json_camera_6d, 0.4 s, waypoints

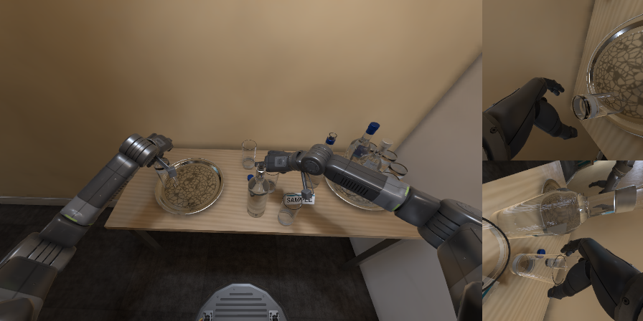R 122 33 712, 5 14 99, -100 -7 6, 84, tips 15 -3 125, 24 96 126, 6 97 126, -10 40 66, -22 39 59. L -320 -18 700, -53 36 77, -42 68 -60, 84, tips 15 3 124, 23 -97 126, 7 -97 125, -10 -40 66, -22 -39 60. Base. Head 0 47. Camera 698, 0 -67 -74
{"right": {"position": [0.122, 0.033, 0.712], "rotation": [-0.075, 0.987, -0.139, -0.996, -0.067, 0.063], "gripper": 0.084, "thumb": [0.015, -0.003, 0.125], "index": [0.024, 0.096, 0.126], "middle": [0.006, 0.097, 0.126], "ring": [-0.010, 0.040, 0.066], "little": [-0.022, 0.039, 0.059]}, "left": {"position": [-0.320, -0.018, 0.700], "rotation": [0.738, 0.643, 0.203, -0.423, 0.676, -0.603], "gripper": 0.084, "thumb": [0.015, 0.003, 0.124], "index": [0.023, -0.097, 0.126], "middle": [0.007, -0.097, 0.125], "ring": [-0.010, -0.040, 0.066], "little": [-0.022, -0.039, 0.060]}, "base": [0.000, 0.000, 0.000], "head": [-0.001, 0.821]}

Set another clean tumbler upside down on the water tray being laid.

{"right": {"position": [0.122, 0.050, 0.730], "rotation": [-0.076, 0.988, -0.137, -0.996, -0.068, 0.062], "gripper": 0.076, "thumb": [0.015, 0.004, 0.125], "index": [0.024, 0.092, 0.126], "middle": [0.006, 0.092, 0.126], "ring": [-0.010, 0.041, 0.066], "little": [-0.022, 0.039, 0.060]}, "left": {"position": [-0.320, -0.018, 0.700], "rotation": [0.738, 0.643, 0.203, -0.423, 0.676, -0.603], "gripper": 0.084, "thumb": [0.015, 0.003, 0.124], "index": [0.024, -0.096, 0.125], "middle": [0.007, -0.097, 0.126], "ring": [-0.010, -0.040, 0.066], "little": [-0.021, -0.039, 0.060]}, "base": [0.000, 0.000, 0.000], "head": [0.000, 0.820]}
